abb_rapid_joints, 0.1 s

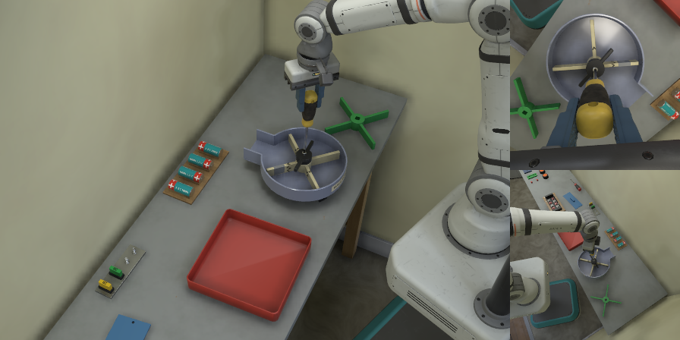R joints -15 10 111 0 59 -140, 487 115 266, 0 -1 -100, 42 91 0, 31. Torso joints 487. Base. Camera -209 954 1268, 48 -46 -75, -69 -72 0
MoveAbsJ [-15.3,9.6,111.1,-0.5,59.2,-139.8], vmax, fine, tool0;
g_MoveTo 31.1;
Set_torso [487.1];
Set_base [0.0,0.0,0.0];

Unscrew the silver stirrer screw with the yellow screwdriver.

MoveAbsJ [-15.4,9.3,110.6,-0.5,59.9,-136.4], vmax, fine, tool0;
g_MoveTo 0.0;
Set_base [-0.2,0.0,0.0];
